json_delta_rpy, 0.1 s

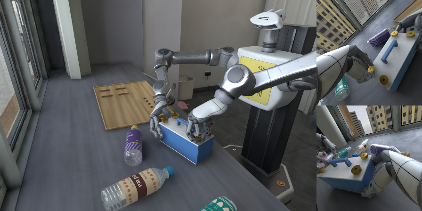R 673 62 40, -16 80 -58, 98 20 0, 85, tips 10 0 134, 26 104 137, 8 98 136, -11 46 60. L 662 233 108, 0 0 -100, -96 27 0, 14, tips 16 -36 133, 26 -67 135, 7 -65 135, -11 -47 60. Base. Camera 1076 702 521, -43 -79 -43, -88 48 0

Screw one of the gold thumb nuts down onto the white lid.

{"right": {"grip": 0.67}, "left": {"position": {"x": 1.0, "y": -0.2, "z": 0.3}, "rotation": {"roll": 0.0, "pitch": -0.2, "yaw": -7.8}, "grip": 0.01, "index": {"index_x": 0.1, "index_y": 0.8, "index_z": -1.0}}}
